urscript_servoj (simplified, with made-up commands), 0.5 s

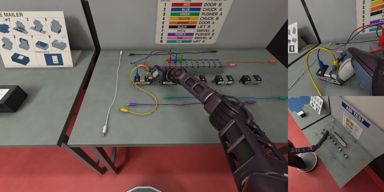R joints 60 22 -67 50 113 -26 7, 677 -13 48, 2 83 -56, 100 1 5, 0, tips 19 31 88, 15 50 92, 5 38 52, -9 36 47, -18 35 43. Torso joints 676. Base. Head 0 50. Camera 129 -1 533, 64 0 -77, 0 -100 0
servoj([1.0553, 0.3772, -1.1705, 0.8711, 1.9769, -0.4519, 0.1282])
rq_move(254)
set_thumb([0.019, 0.031, 0.088])
set_index([0.015, 0.050, 0.092])
set_middle([0.005, 0.038, 0.052])
set_ring([-0.009, 0.036, 0.047])
set_little([-0.018, 0.035, 0.043])
set_torso([0.676])
set_base([0.000, 0.000, 0.0000])
set_head([-0.0002, 0.8716])

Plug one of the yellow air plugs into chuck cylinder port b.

servoj([1.0711, 0.3906, -1.1947, 0.8868, 1.9672, -0.4613, 0.1795])
rq_move(255)
set_thumb([0.018, 0.045, 0.081])
set_index([0.019, 0.034, 0.081])
set_ring([-0.009, 0.037, 0.047])
set_little([-0.018, 0.034, 0.043])
set_base([0.000, 0.000, 0.0001])
set_head([0.0020, 0.8728])
